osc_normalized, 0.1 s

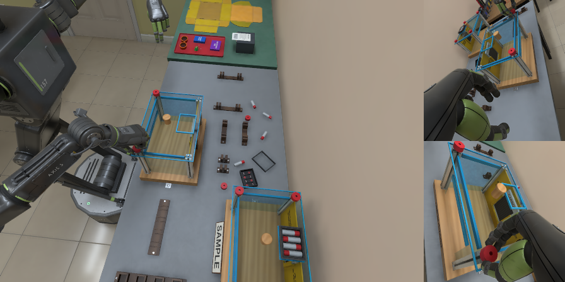R 424 -180 221, 0 0 -100, 67 74 0, 20, tips 15 24 125, 24 59 126, 6 58 126, -10 43 56, -22 41 51. L 393 335 313, 4 -8 -100, -42 90 -9, 44, tips 16 -18 124, 24 -76 125, 7 -76 125, -10 -40 66, -21 -39 60. Base. Camera 701 -570 892, -3 55 -83, 100 9 3

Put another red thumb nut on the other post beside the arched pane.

[0.001, 0.001, -0.013, 0.000, 0.000, 0.000, 0.90, 0.000, 0.000, 0.000, 0.000, 0.000, 0.000, 0.000, 0.000, 0.000, 0.000, 0.000, 0.000, 0.000, 0.000, 0.000, 0.000, 0.000, 0.000, 0.000, 0.000, 0.000, 0.09, 0.000, 0.000, 0.000, 0.000, 0.000, 0.000, 0.000, 0.000, 0.000, 0.000, 0.000, 0.000, 0.000, 0.000, 0.000, 0.000, 0.000, 0.000]
